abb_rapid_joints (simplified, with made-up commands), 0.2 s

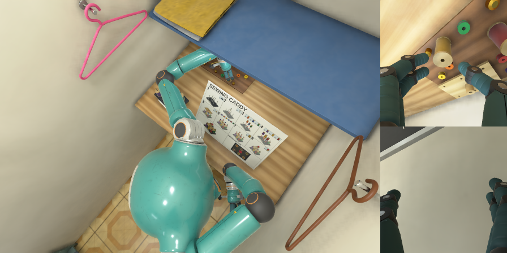R joints 137 -11 -124 101 131 -114 39, 267 -113 109, 17 -99 -1, 35 7 -93, 126, tips 0 -75 146, 12 74 147, -12 74 147. L joints -34 57 68 105 -96 89 78, 200 664 84, 26 4 -96, -18 98 -1, 43, tips 0 31 145, 12 -30 146, -12 -30 146. Torso joints 413. Base. Camera 166 38 1073, -15 28 -95, 99 10 -13
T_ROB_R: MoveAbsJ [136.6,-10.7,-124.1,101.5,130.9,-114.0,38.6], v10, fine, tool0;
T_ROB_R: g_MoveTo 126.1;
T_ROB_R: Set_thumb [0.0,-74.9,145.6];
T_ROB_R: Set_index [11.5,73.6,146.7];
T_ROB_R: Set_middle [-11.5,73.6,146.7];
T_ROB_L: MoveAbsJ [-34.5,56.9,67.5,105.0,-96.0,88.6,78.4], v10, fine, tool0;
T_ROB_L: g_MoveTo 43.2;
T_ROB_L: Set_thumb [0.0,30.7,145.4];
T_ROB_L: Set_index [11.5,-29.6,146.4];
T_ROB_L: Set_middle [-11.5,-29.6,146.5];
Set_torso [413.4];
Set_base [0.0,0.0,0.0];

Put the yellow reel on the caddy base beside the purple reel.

T_ROB_L: MoveAbsJ [-33.6,55.8,64.8,104.9,-97.5,86.6,77.8], v100, fine, tool0;
T_ROB_L: g_MoveTo 34.8;
T_ROB_L: Set_thumb [0.0,25.7,145.4];
T_ROB_L: Set_index [11.5,-24.9,146.4];
T_ROB_L: Set_middle [-11.5,-24.9,146.4];
Set_base [-0.1,0.0,0.0];
